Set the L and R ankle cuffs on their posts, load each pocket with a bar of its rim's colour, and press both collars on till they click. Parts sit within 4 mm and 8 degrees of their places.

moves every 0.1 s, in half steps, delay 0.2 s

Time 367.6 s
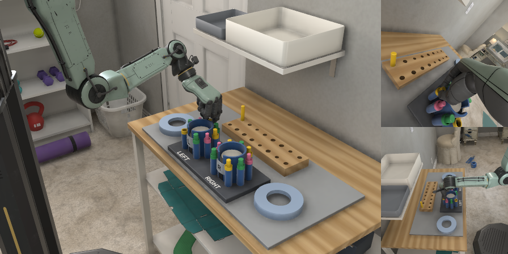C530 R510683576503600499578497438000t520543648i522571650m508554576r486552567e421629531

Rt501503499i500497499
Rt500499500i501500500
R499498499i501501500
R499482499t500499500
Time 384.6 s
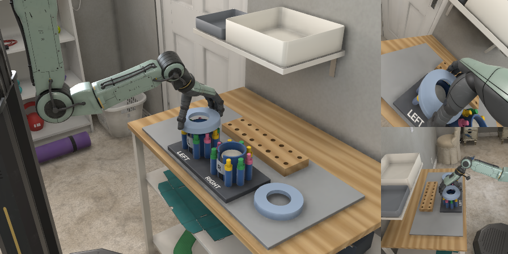C530 R500675566500600500572500569115t521478643i528632643m505631649r484627645e400631516

R503522500
R500520500
R497520500
R499516501
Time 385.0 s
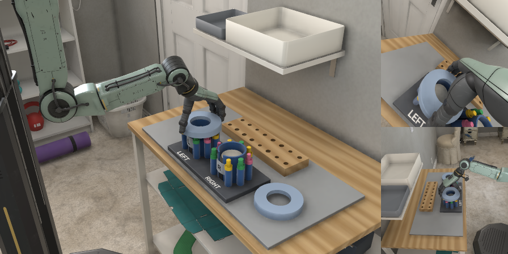C530 R501680566497600501572502569115t522478643i528631643m505631649r483627645e403631516

R500514500
R499516499
R499520499
R499526501
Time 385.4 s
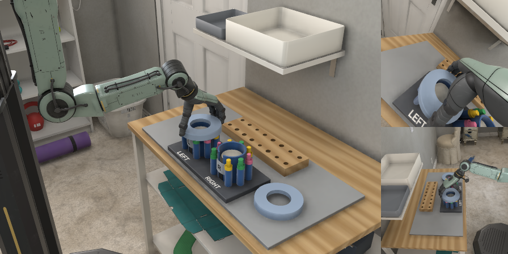C530 R501682566498600501572501569115t522478643i528631643m505631649r483627645e402631516

R499528501t500541505i499482504m501477501r501493501
hold
hold
hold
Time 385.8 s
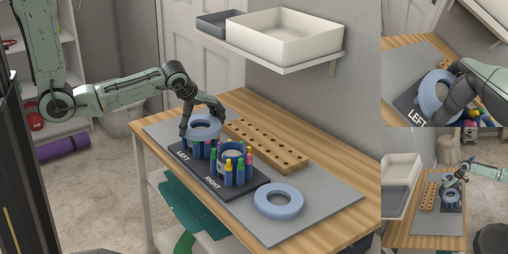C530 R501683566498600501572501569115t522478644i528632643m505632649r483627645e402631516

R499518501r501494502
R500510503
R500502503
R500496503
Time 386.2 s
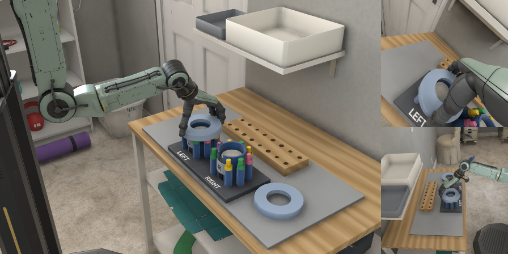C530 R501682566497600500572502570115t523479644i528633643m504633648r483628645e403631516

R500494503
Rt497539504r501492502
hold
hold
R500498503t501520504i499490503m501487502r501496501
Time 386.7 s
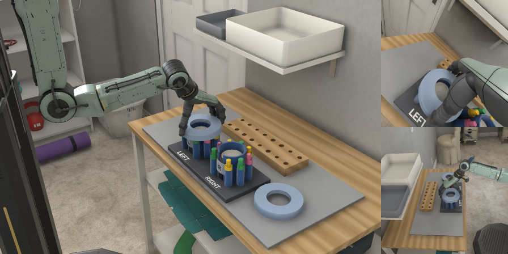C530 R501682566497600500572502569115t524480645i528633642m504633648r483629645e402631516

R500500503t501500500i500500501m500500501r501500500
R500502503t500499500i500501500m500501500r500501500
Rt500499499i500500499m500500499r500501500
Ri500500499m500500499r500501499
Rt500501499i500501498m500501498r500501499
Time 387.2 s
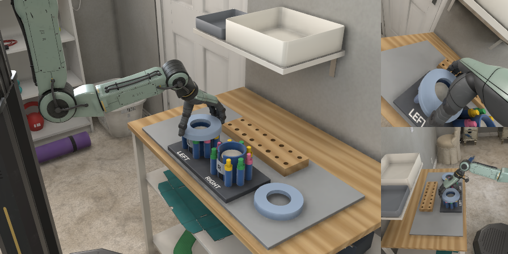C530 R501682566497600501572502569115t524477644i528635642m504635648r483630644e402631516

Rt499497497i500505496m500505496r500505497
R501494501t503492493i500511492m501510491r501509493
R501474501t495488492i499515490m501510491r501513490
R503454494500502500500t495496497i499507496m501502497r501507495
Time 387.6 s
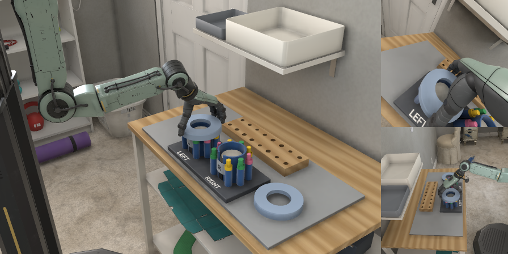C530 R501682566497600501572502569115t524475641i528638639m504638644r483633642e402631516

R518446468500514500500t495497498i499505496m501501498r500506496
R535450440500526500500t499498499i500504496m500502498r500505496
R550470416500528500500i500504497
R559492400497526500500i500501499m500502498
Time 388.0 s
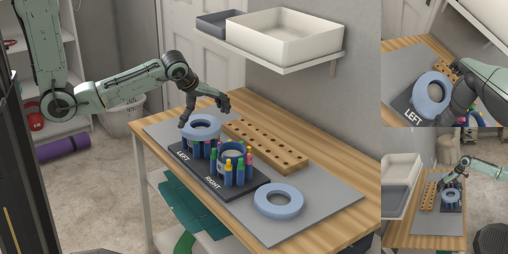C530 R504673562498600501577501564115t520469637i527649631m505644638r484644634e403631517

R563514395497522500500i500499501
R564528396499520499500i500498502
R565542399497520497500i500497503
R566548403496522499500i500497503
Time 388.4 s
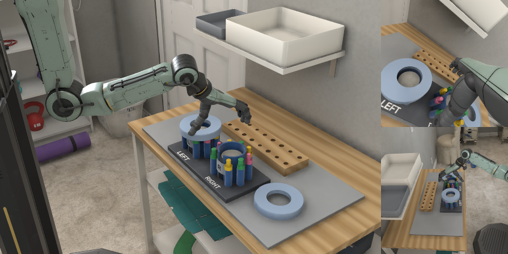C530 R516672540498600502588501548115t520464635i527652629m505646635r484647631e408631518

R568552408496522499500i500497503
R569556412497524497500i500497502
R575558417499528499500i500498502
R580556421497532497500
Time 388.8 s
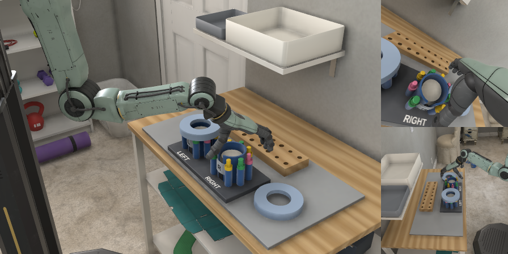C530 R531683519498600501594502533115t520465635i527648633m505646635r484647631e419630516

R584552428497534497500
R582548439497532497500
R566536457497524497500
R545524474498516496500
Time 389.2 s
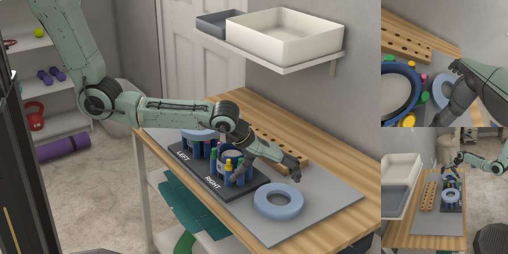C530 R549695502498600501600502510115t520465635i527647635m505646635r484647631e434627512

R522512488498510496500
hold
hold
hold
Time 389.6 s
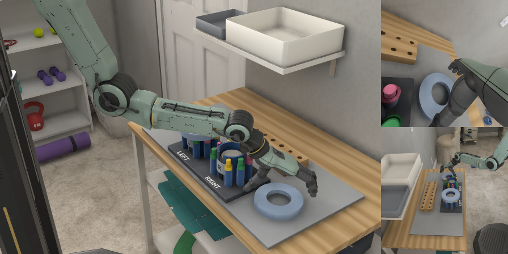C530 R557699497499600501600501499115t520465635i527647635m505646635r484647631e445624510

hold
hold
hold
R500516500t499503501i500497502m500497502r500497502
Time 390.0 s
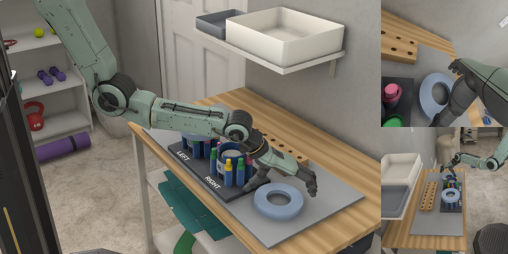C530 R557699497500600500600500499115t520465635i527647635m505646635r484647631e444624510

R500532500m500499500
R501536499t500514507i500491504m500496501
R501532499t500501500i500498502m500498502r500498502
R500520500t500501500i500497503m500497504r500496504
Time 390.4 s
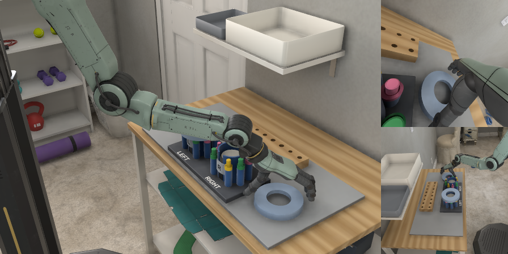C530 R557704497500600500600500499115t519468636i527644636m505645636r484645633e445623510

Rt500498498r500496504
R500500500t500504503i500496504m500496504r500495504
Ri500495504m500495504r500494504
Rt500504503i500494504m500495504r500494504
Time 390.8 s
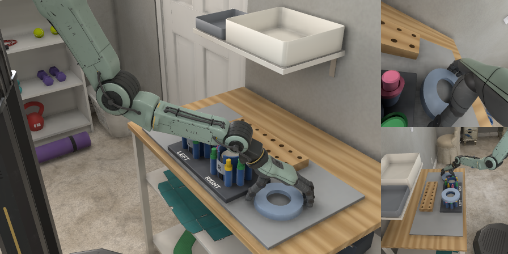C530 R557707497500600500600500499115t519472638i527640640m505642640r484641637e447623509

Rt500502501i500497502m500494504r500494504
Ri500499500m500494503r500494503
Rt500497498m500494503r500494503
Rt500505501i500494502m500498500
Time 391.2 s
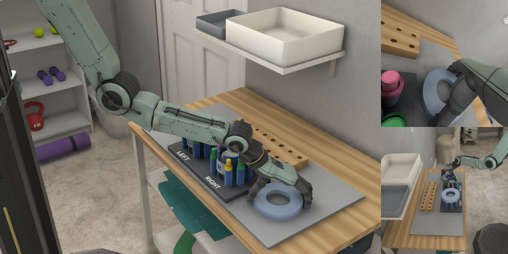C530 R557707497500600500600500499115t519475641i527636643m505635645r484634642e447623509

Rt500522506i500485505m500494500
Rt501539509i500477507m500490501
Rt501542507i499474507m500486502
Ri499472507m500484503r500493502
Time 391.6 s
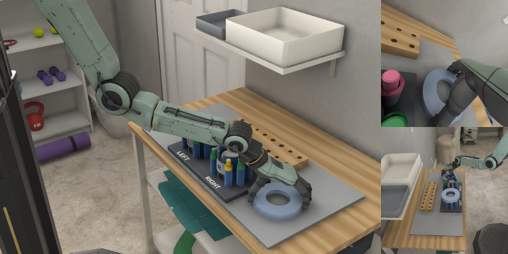C530 R557707497500600500600500499115t520478642i527634644m505634645r484629644e447623509

Rt499540506m501483503
Rr501492502
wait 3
Rt497540505
hold
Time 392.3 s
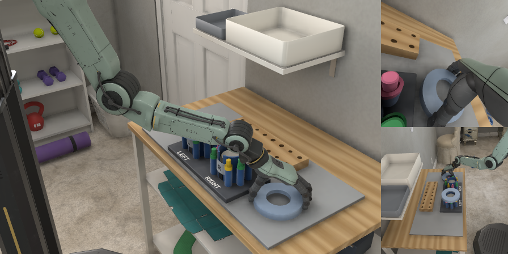C530 R557707497500600500600500499115t521480644i528634644m505634646r483628644e447622509

hold
R500500500
R500488500t495539504i498471507r502493502
R500470500
R497438503
R493408507500502500500i498470507m502482503r502491502
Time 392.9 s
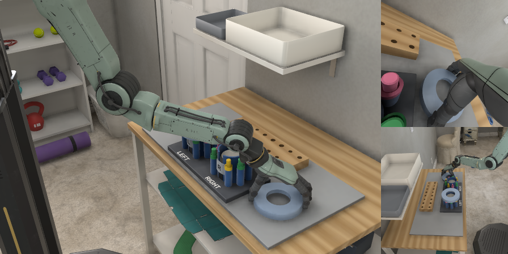C530 R557706497499600500600501499115t521481644i528634644m505634646r483628644e447623509

R488394516
R479394526
R461408543
R443426556499498501500t495537504i497470507
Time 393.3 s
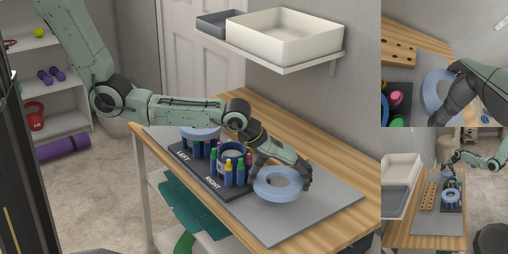C530 R556688498500600500600500498115t520481644i528634644m505634646r484629644e441625511

R428454570
R420480579
R418504582
R421518575501498501500
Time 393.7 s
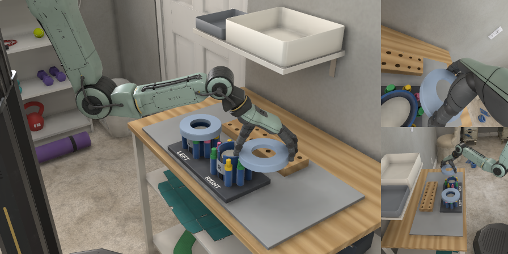C530 R544672510501600499600499498115t520481644i528634644m505634646r484629644e429629515

R439518558
R459514539
R480508519
hold
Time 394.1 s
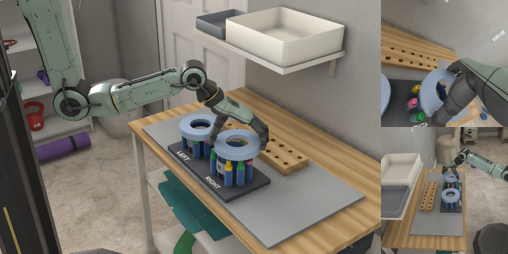C530 R528674526501600499600499499115t520481644i528634644m505634646r484629644e412631518

Rt495536504i497469507m502481503r502490502
hold
R500500500
hold
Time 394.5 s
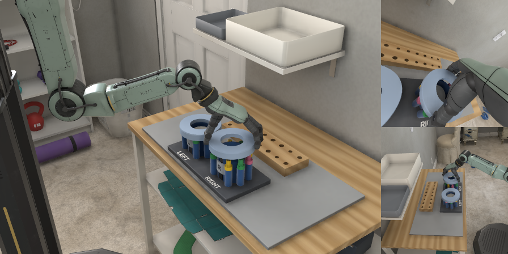C530 R525675528500600500600500499115t520481644i528634644m505634646r484629644e410631518

hold
R500508500500500503500
R500516500500500506500
R500522500
R501522499t496535504i496469507
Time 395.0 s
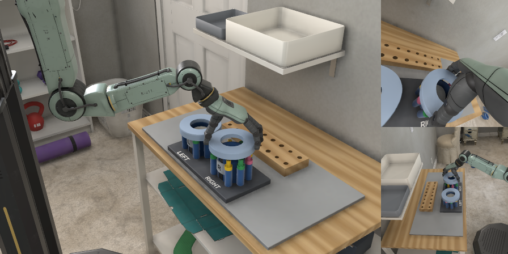C530 R525676528499600500600501499115t519480644i528634644m505634646r484629644e410631518

R500522500
R500520500
R500516500
R500512500
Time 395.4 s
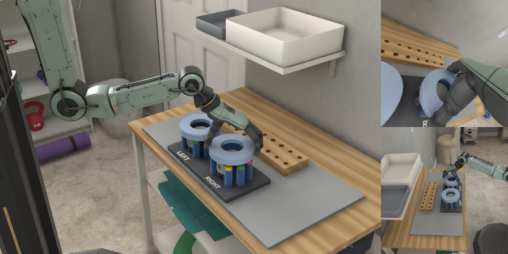C530 R525681528497600500600503499115t519480644i528634644m505634646r484629644e411631518

R499516499
R499520499
R497526500t495534504m503481503
R497530500t501542504i499472507m500484502r500493502
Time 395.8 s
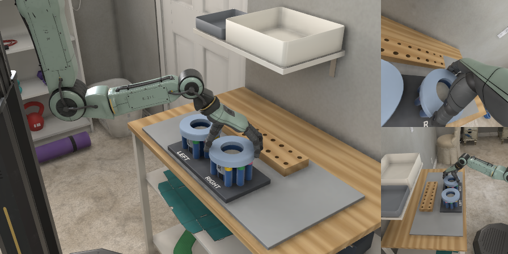C530 R525682528498600500600502499115t519480644i528634644m505634646r484629644e411631518

hold
hold
R500528500
hold
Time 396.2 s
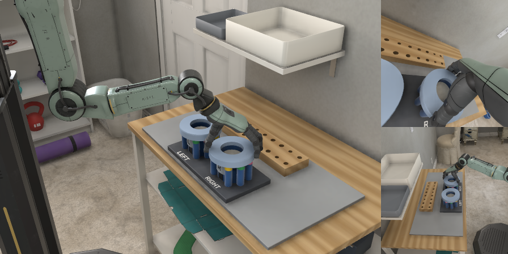C530 R525683528498600500600502499115t520480644i529634644m504634646r483629644e411631518

hold
R500518500
R500510500
R500502500
R500494500
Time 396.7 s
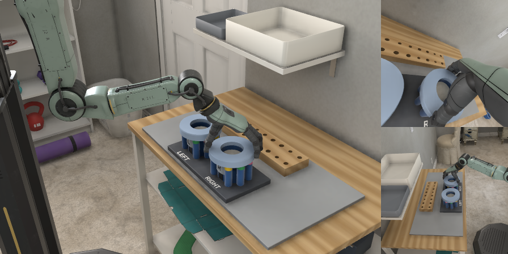C530 R525683528498600500600502500115t520481645i529634644m504634646r483629644e411631518

hold
hold
hold
R501498501t498520504i499485505m501491502r501496501
R501500501t499500500i500499500m500499500r500499500
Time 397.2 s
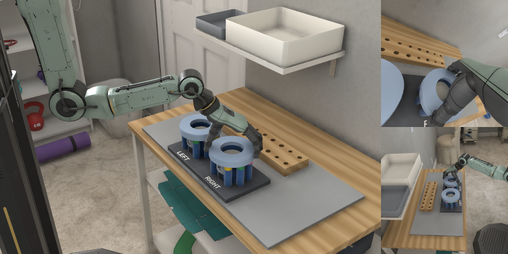C530 R525683528498600500600502499115t523482645i528635644m504635646r483629644e410631518

Rt500500499i500501500m500501500r500501500
Rt500500499m500501499r500501499
R500500500t500501500i500500499m500501499r500501499
Rt500500499i500500499m500501499r500502499
Rt498496497i500504496m500504496r500505497
R500496500t498492494i499507493m501507494r501510493
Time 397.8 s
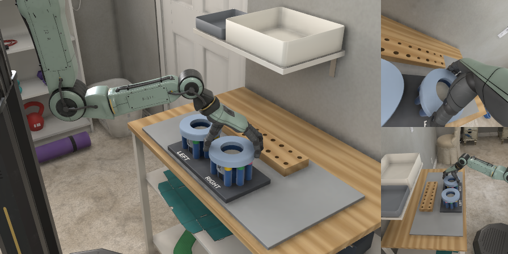C530 R525683528498600500600502499115t523479643i529637643m504637645r483631643e410631518

R500476500t497488492i499509492m501509492r501511491
R497454500t496491495i499506495r501509493
R484438499t499493497i500502499m500502498r500507495
R470430497
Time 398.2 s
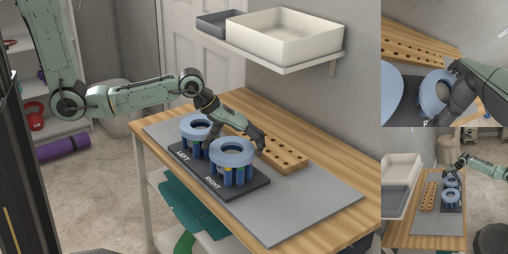C530 R525680528498600500600502499115t521473639i528643636m505643639r483640637e411631518

R464426495t501499499i500499501
R466426496
R472440499
R480460498
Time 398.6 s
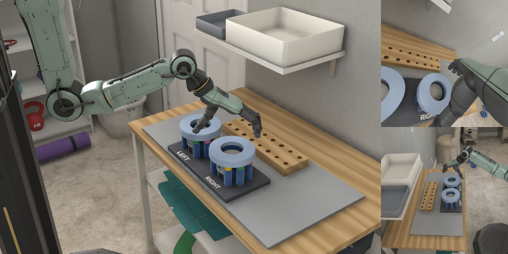C530 R520665528498600500600502499115t520466636i528646635m505646637r484646632e408631518

R490480499
hold
R500500500
hold
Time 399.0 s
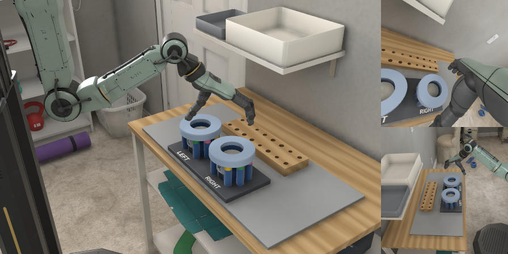C530 R515655528498600500600502499115t519467636i528645635m505646637r484647632e407631518

hold
hold
hold
hold
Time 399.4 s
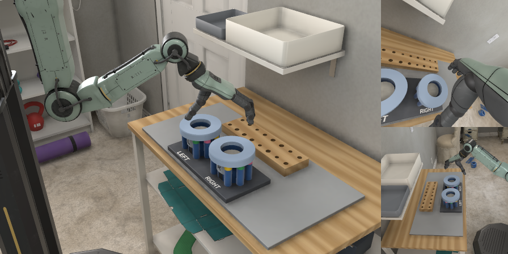C530 R515655528498600500600502499115t519467636i528645635m505646637r484647632e408631518

hold
hold
hold
hold
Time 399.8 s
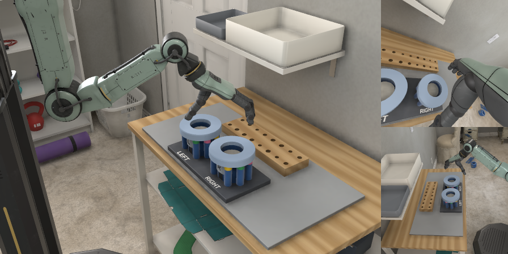C530 R515655528498600500600502499115t519467636i528645635m505646637r484647632e408631518

done
